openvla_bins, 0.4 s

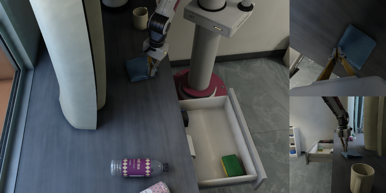R 32 -117 1344, -10 63 77, -84 -47 27, 2. Camera 1179, -3 -60 -80

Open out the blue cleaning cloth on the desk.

154 121 107 128 128 128 0
